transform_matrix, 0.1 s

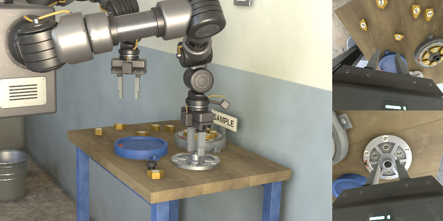R 538 -219 40, 0 -1 -100, -8 -100 1, 43. L 484 98 150, 0 0 -100, 79 -61 0, 42. Base. Camera -367 -1484 500, 52 83 -22, 85 -53 3
right matrix: 0.997 -0.076 0.001 0.538 -0.076 -0.997 -0.006 -0.219 0.002 0.006 -1.000 0.040; gripper: 0.043
left matrix: 0.613 0.790 0.001 0.484 0.790 -0.613 0.000 0.098 0.001 0.001 -1.000 0.150; gripper: 0.042
base: 0.000 0.000 0.000

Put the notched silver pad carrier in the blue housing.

right matrix: 0.997 -0.076 0.002 0.538 -0.076 -0.997 -0.006 -0.219 0.003 0.006 -1.000 0.029
left matrix: 0.614 0.789 0.003 0.485 0.789 -0.614 -0.001 0.098 0.001 0.003 -1.000 0.150
